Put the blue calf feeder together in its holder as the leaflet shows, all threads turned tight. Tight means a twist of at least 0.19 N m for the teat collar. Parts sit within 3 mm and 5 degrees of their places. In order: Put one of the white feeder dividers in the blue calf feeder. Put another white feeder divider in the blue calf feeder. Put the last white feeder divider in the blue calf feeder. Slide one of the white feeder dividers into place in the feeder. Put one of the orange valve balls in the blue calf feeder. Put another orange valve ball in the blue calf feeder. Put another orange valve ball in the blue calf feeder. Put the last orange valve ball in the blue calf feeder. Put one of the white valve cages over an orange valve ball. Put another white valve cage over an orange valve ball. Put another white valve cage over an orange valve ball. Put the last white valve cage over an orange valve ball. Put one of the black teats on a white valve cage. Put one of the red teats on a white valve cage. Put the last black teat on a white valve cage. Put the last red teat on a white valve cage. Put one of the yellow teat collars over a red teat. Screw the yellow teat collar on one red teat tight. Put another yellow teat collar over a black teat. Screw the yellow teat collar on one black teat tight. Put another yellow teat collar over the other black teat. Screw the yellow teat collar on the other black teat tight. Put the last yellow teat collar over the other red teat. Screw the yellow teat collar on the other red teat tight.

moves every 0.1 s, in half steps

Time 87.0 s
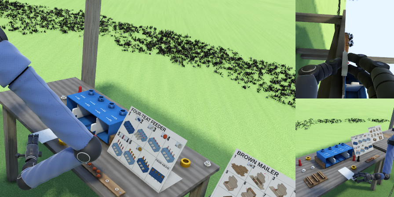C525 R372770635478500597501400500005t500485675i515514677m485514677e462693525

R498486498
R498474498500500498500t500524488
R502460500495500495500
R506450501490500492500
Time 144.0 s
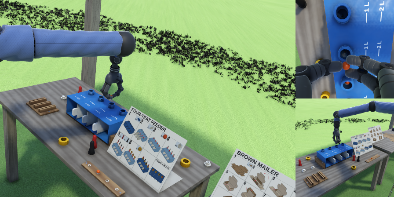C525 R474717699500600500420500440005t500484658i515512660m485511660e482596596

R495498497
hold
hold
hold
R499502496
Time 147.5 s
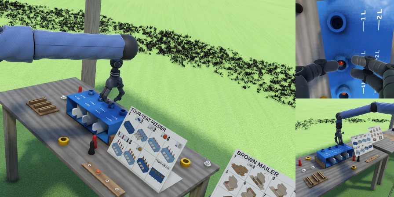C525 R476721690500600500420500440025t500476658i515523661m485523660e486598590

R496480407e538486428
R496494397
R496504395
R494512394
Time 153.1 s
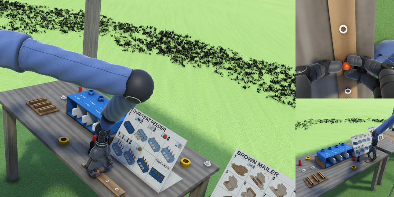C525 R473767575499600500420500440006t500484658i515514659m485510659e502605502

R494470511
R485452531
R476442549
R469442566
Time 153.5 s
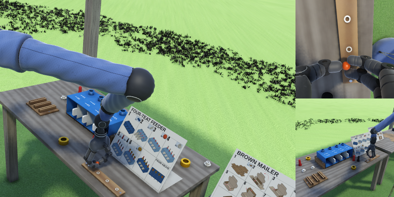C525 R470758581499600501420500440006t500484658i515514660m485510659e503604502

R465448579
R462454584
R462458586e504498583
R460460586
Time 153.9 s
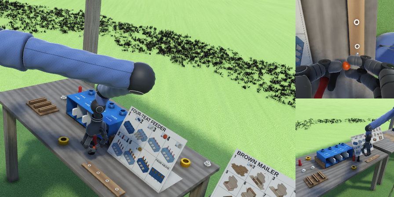C525 R462748602499600500420500440006t500484658i515514660m485510659e504604518

R462462586
R461464588
R460466586
R461464588e489494591
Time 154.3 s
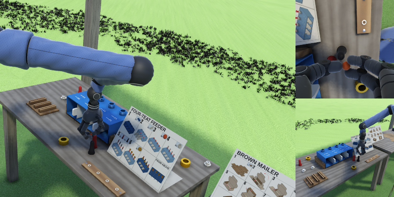C525 R454740621499600500420500440006t500484658i515514660m485510659e503604537

R460464586
R461464588
R460464586
R460464586
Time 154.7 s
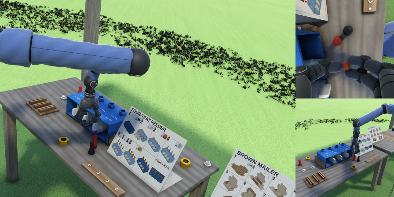C525 R446733641499600500420500440006t500484658i515514660m485510659e499602556

R460466586e476490583
R461464588e471486588
R461462588
R460464586
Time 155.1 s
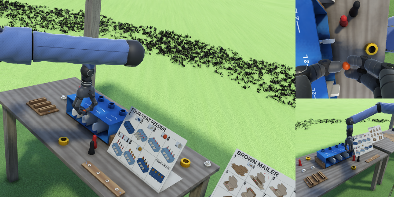C525 R438726660499600500420499440006t500484658i515514660m485510659e493599575

R460464586
R461466582
R465468577
R473476557
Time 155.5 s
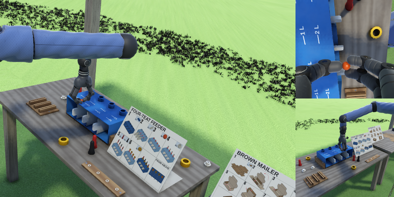C525 R430719678499600500420499440006t500484658i515514660m485510659e485598591

R481484534e481490532
R491490516e491494516
hold
hold
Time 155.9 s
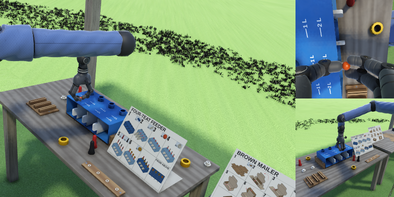C525 R429718681499600500420500440006t500484658i515514660m485510659e483596595

Ri500496499m500499500
hold
B501496500
B503490500
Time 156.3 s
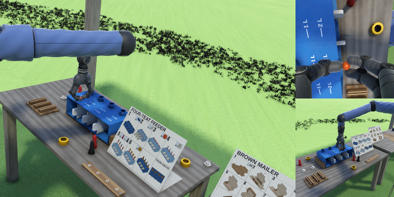C525 R429718682500600500420500440006t500484658i515514660m485511660e484596595

B505483500
B507476499
B509470499
B511465500
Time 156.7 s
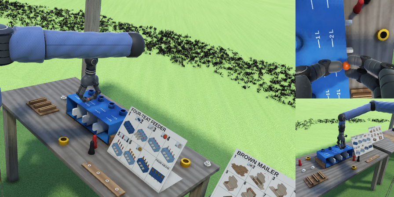C525 R442718681499600500420500440006t500484658i515514660m485511660e494596594

B512460500
B513457499
B514455499
B514454499
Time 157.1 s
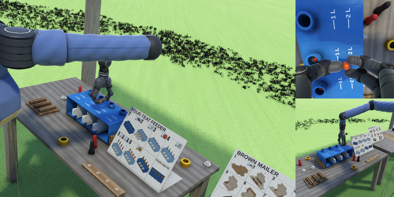C525 R462718680499600500420500440006t500484658i515514660m485511660e513596594

B514454499
B514456499
B513458499
B511463499
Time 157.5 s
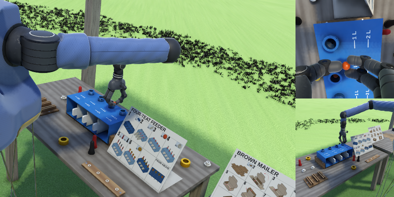C525 R483719679499600500420500440006t500484658i515514660m485511660e534596593

B510467499
B509473499
B507479500
B504486500
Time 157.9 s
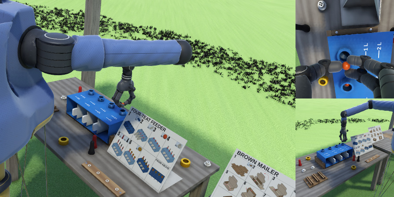C525 R494718679499600500420500440006t500484658i515514660m485511660e547596592

B502493500
hold
hold
hold
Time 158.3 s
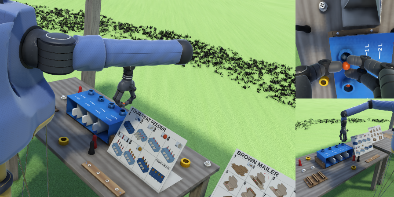C525 R495718679500600500420500440006t500484658i515514660m485511660e548596592

hold
R502504498t500503499i500496498m500498500
R500510498
R498518498
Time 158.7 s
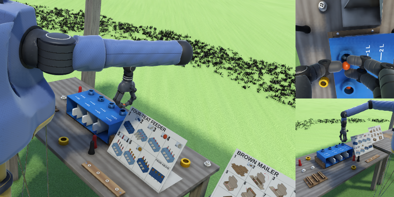C525 R495720679499600500420500440005t500484658i515514660m485510660e548597592

R496524499
R495524497
R495522497
R498512498
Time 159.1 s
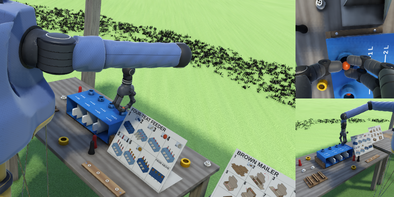C525 R495725678499600500420500440005t500484658i515514660m485510660e548600593

R498504500
R498500498
hold
Rt500501500i500499500m500499500
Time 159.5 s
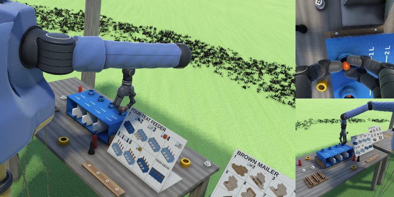C525 R495727678499600500420500440005t500484658i515514660m485510660e548601593

Rt500499500i500501500m500501500
Rt500498500i500502500m500502500
Rt500496500i500504500m500504500
Rt500495500i500505500m500505500
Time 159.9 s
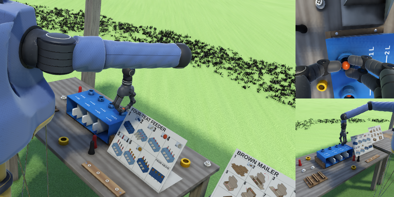C525 R495727678499600500420500440010t500481659i515516660m485512660e548601593

Rt500493500i500508500m500512500
Rt500496500i500506500m500510500
Rm500507500
hold
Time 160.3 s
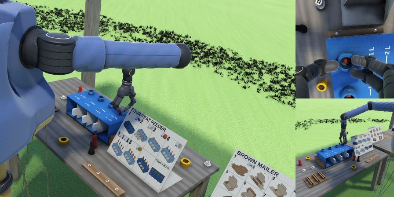C525 R495727678499600500420500440024t500476659i515523660m485522660e548601593

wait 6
R500498498
hold
hold
hold
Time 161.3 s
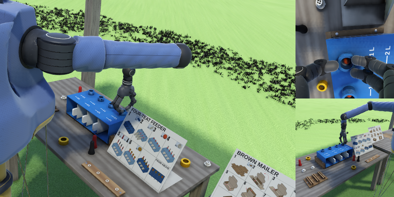C525 R495727678499600500420500440025t500476659i515523660m485523660e548601593

hold
hold
hold
hold
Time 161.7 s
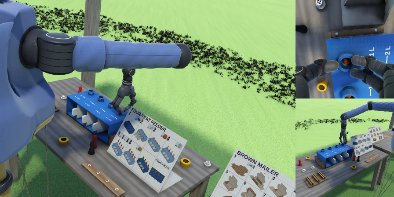C525 R495727678499600500420500440025t500476659i515523660m485523660e548601593

hold
hold
hold
hold
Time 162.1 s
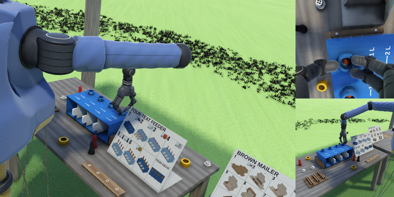C525 R495727678499600500420500440025t500476659i515523660m485523660e548601593

hold
hold
hold
hold
hold
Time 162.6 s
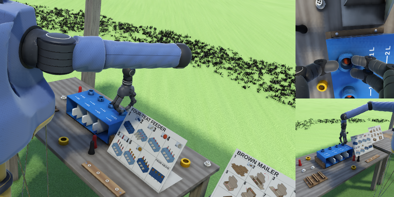C525 R495727678499600500420500440025t500476659i515523660m485523660e548601593

hold
hold
hold
hold
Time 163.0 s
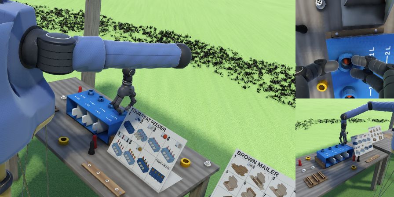C525 R495727678499600500420500440025t500476659i515523660m485523660e548601593

hold
hold
hold
hold
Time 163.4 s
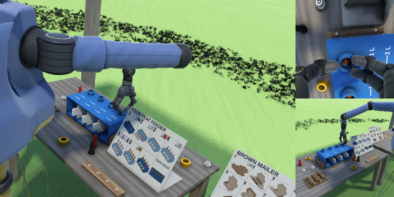C525 R495727678499600500420500440025t500476659i515523660m485523660e548601593

hold
hold
hold
hold
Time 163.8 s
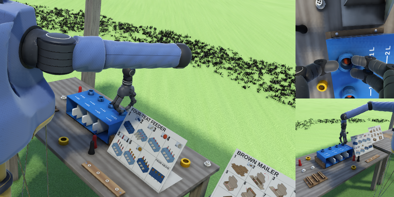C525 R495727678499600500420500440025t500476659i515523660m485523660e548601593

hold
hold
hold
hold
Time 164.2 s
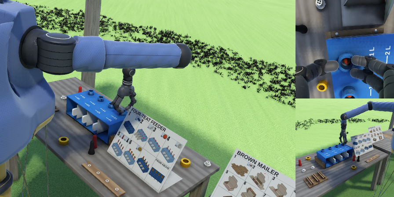C525 R495727678499600500420500440025t500476659i515523660m485523660e548601593

hold
hold
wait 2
R498496498
R498490498
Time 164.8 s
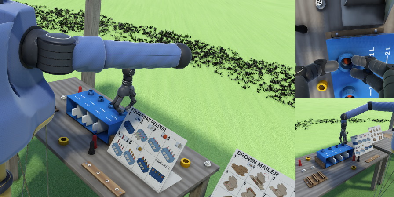C525 R495727678499600500420500440025t500476659i515523660m485523660e548601593

R498480498
R496468499
R496460501
R498464500
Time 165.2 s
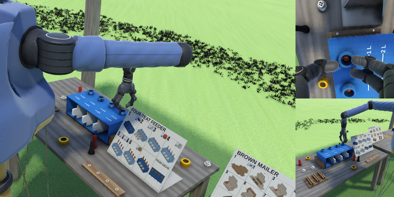C525 R495722678499600500420500440025t500476659i515523660m485523660e549598592

R498474498
hold
hold
hold
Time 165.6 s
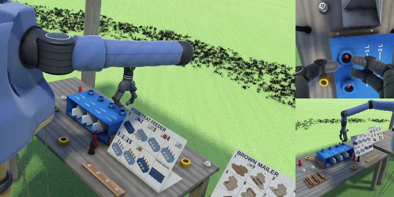C525 R495718678499600500420500440025t500476659i515523660m485523660e549597592

Rt500497503i500503503m500503503
Rt500483514i500517513m500517513
Rt500460521i500541520m500541520
Rt500445515i500552515m500552515
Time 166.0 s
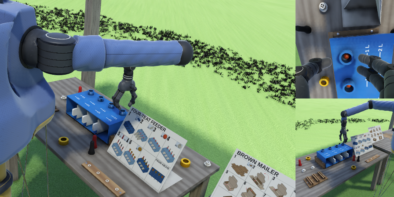C525 R495718678499600500420500440079t500448677i515550678m485550678e549597592

Rt500452504i500545505m500545505
R498496498
Rt500487497i500516498m500516498
hold
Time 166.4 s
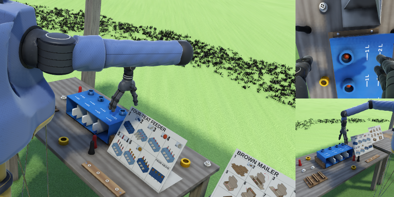C525 R495718678499600500420500440152t500410677i515586679m485586679e549597592

hold
R498482498e500484500
R500462498e500458500
R509438494e503442493
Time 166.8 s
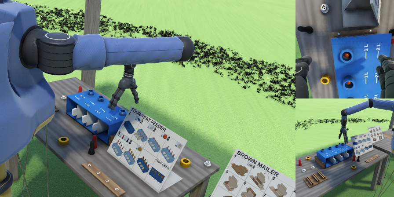C525 R496714679499600501420500440152t500408677i515591678m485591679e549592592

R516424489t500503500i500497500m500497500e511448480
R533414482t500511500i500489500m500489500e520456462
R550420475t500512500i500488500m500488500e522462453
R568434470t500510499i500490499m500491499e521446448
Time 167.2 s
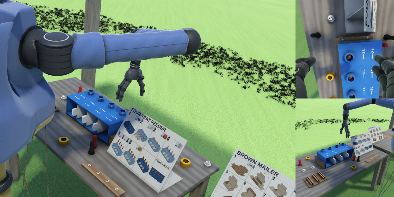C525 R505696674499600501420500440137t500419677i515579679m485579679e553581583

R579452464t500508499i500490499m500491499e517428446
R587470461t500506500i500490499m500490499e518444442
R590484458t500506500i500489500m500489500e524480437
R594498457t500506500i500488500m500489500
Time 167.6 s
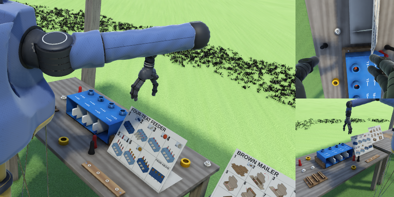C525 R525691666499600501420500440117t500428677i515567678m485568678e558570570

R596504457t500507500i500488500m500488500
R594510457t500507500i500488500m500489500
R594512457t500508500i500488500m500488500e517510448
R594512457t500508500i500488500m500488500
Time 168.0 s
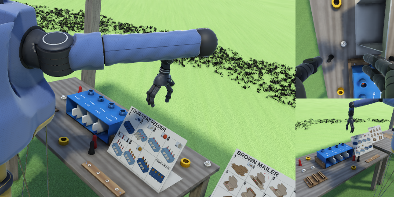C525 R547694657499600500420499440094t500436677i515552678m485554678e563572556

R592510458t500509500i500488500m500488500
R592512456t500509500i500488500m500488500
R592512458t500510500i500490500m500488500
R594512459t500509500i500495500m500495500
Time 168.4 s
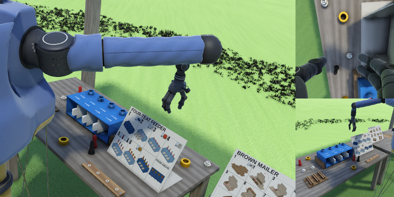C525 R568697647499600500420499440069t500448677i515539678m485540678e566576545

R594512457t500511500i500496500m500495500
R592512458t500512500
R594512457t500501500
R594514457t500503499i500496499m500496499
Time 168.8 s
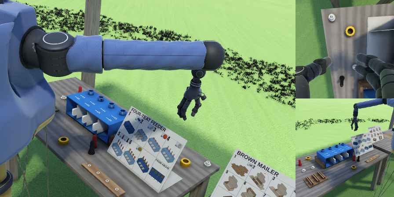C525 R589701638499600500420499440057t500457677i515537678m485537678e567579538

R592518458t500504500i500499500m500499500e502510489
R588524460t500505500i500498500m500498500e500508502
R587530461t500506499i500497499m500497499
R583544461t500502500i500501500m500501500
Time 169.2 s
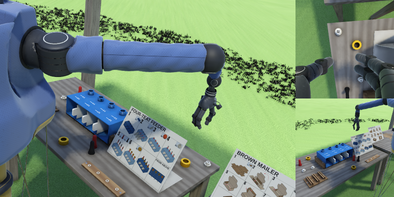C525 R610708629499600500420499440049t500462676i515534677m485534678e568582536

R577554466
R564566471
R554578474
R543588478
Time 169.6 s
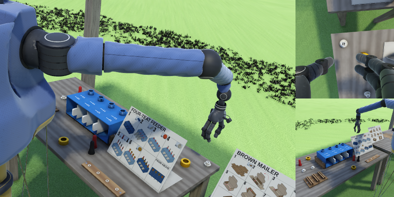C525 R623721624499600500420499440051t500462676i515536678m485536678e568589540

R532594484e492554550
R518596489e490558550
R507590495e487560545
R499572496e490558534
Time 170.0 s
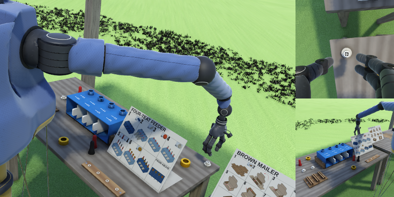C525 R629745621499600499420499440051t500462676i515536678m485536678e566599549

R496548499e490552522
R496524499e493540516
hold
hold
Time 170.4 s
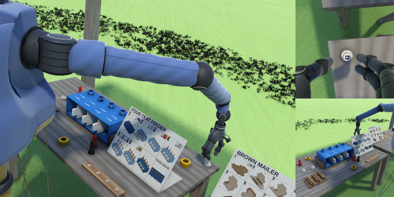C525 R629750621499600500420500440051t500462676i515536678m485536678e565605550

hold
hold
hold
R494506499
R491520497
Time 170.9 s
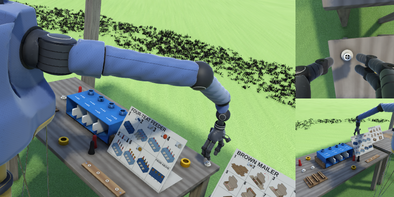C525 R629750621500600500420500440051t500462676i515536678m485536678e565606550

R489536498
R489548498
R491552497
R493544497
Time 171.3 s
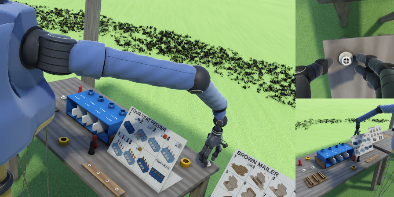C525 R627761621499600500420499440051t500462676i515536678m485536678e564612553

R494526499
R498512498
hold
hold
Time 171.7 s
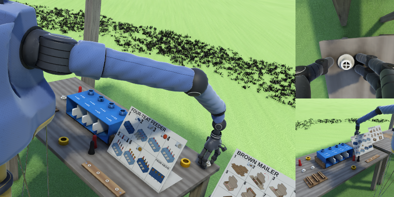C525 R627765621500600500420500440051t500462676i515536678m485536678e563615555

Rt500504500i500496500m500496500
Rt500505500m500495500
hold
Rt500505500i500496500m500495500
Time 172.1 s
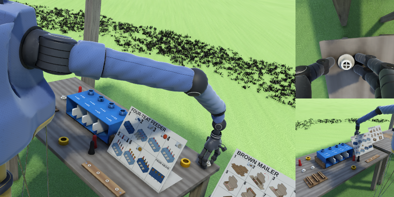C525 R627765621500600500420500440045t500465676i515533678m485532678e563615555

Rt500505500i500496500m500495500
Rt500505500i500496500
R495500497t500505500i500496500m500496500
Rt500505500i500496500m500496500
